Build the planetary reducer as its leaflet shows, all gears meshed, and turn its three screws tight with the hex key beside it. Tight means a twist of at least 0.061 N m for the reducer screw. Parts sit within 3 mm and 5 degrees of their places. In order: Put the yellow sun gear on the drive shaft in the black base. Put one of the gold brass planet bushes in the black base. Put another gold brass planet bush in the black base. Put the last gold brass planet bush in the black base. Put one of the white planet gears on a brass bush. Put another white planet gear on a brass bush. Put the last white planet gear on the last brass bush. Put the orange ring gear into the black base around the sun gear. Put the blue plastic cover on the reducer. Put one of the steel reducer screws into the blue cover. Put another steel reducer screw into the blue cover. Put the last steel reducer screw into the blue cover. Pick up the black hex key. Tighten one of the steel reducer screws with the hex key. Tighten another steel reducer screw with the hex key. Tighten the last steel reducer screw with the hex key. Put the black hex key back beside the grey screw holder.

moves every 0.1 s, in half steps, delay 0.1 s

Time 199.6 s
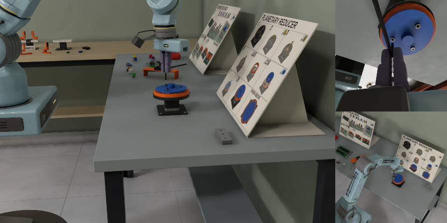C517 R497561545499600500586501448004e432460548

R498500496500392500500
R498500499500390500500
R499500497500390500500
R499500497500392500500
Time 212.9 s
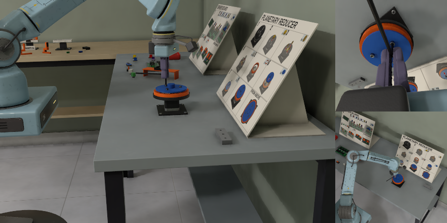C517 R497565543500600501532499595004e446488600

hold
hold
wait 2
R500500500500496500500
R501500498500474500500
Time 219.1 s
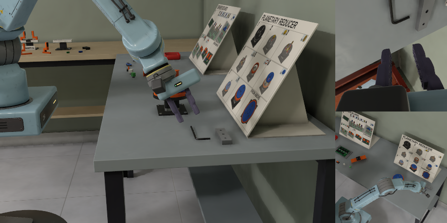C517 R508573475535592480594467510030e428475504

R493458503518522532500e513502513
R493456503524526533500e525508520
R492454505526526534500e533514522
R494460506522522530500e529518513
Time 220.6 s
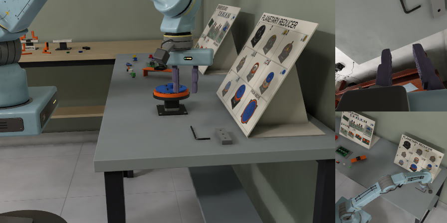C517 R506559476500600500598500481030e436479508

done
